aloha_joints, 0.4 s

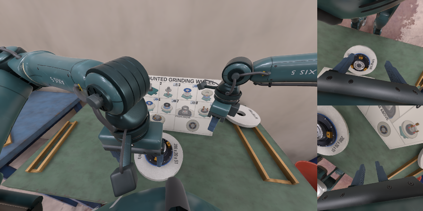R joints 123 39 -120 112 -69 75 4, 414 -162 190, 0 -1 -100, 86 -51 1, 30. L joints 104 29 -78 137 -69 93 -69, 237 74 228, 1 -1 -100, -1 100 -1, 90. Torso joints 414. Base. Camera 115 10 504, 78 9 -62, 12 -99 0
[1.813, 0.506, -1.361, 2.397, -1.201, 1.627, -1.202, 0.81, 2.153, 0.683, -2.088, 1.951, -1.200, 1.318, 0.068, 0.28, 0.414, 0.000, 0.000, 0.000]

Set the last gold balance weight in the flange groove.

done
